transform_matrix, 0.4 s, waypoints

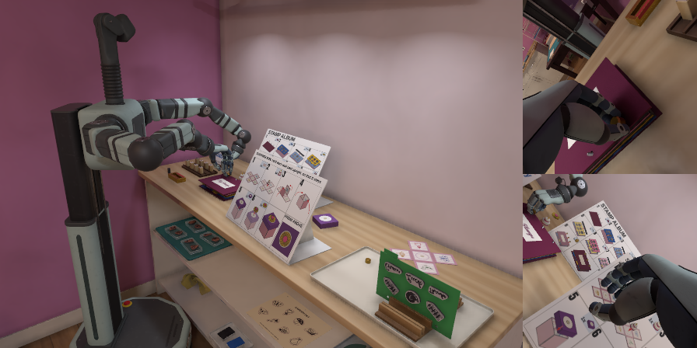R 440 -41 238, 22 26 -94, 61 72 34, 25, tips 13 21 104, 18 58 105, 3 58 105, -10 58 102. L 432 392 49, 1 -1 -100, 80 60 0, 12, tips 14 -26 106, 16 -50 106, 0 -51 106, -8 -34 56. Base. Camera 547 -1398 690, 3 94 -34, 100 -3 0
right matrix: -0.766 0.605 0.217 0.440 0.643 0.721 0.259 -0.041 0.001 0.338 -0.941 0.238; gripper: 0.025; thumb: 0.013 0.021 0.104; index: 0.018 0.058 0.105; middle: 0.003 0.058 0.105; ring: -0.010 0.058 0.102
left matrix: -0.600 0.800 0.011 0.432 0.800 0.600 -0.007 0.392 -0.012 0.004 -1.000 0.049; gripper: 0.012; thumb: 0.014 -0.026 0.106; index: 0.016 -0.050 0.106; middle: 0.000 -0.051 0.106; ring: -0.008 -0.034 0.056
base: 0.000 0.000 0.000

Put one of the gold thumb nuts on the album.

right matrix: -0.766 0.605 0.216 0.440 0.643 0.720 0.262 -0.043 0.003 0.339 -0.941 0.238; thumb: 0.013 0.021 0.105
left matrix: -0.295 0.956 0.004 0.434 0.956 0.295 0.000 0.390 -0.001 0.004 -1.000 0.049; gripper: 0.000; thumb: 0.012 -0.030 0.105; index: 0.016 -0.045 0.104; middle: 0.000 -0.052 0.107; ring: -0.008 -0.034 0.055
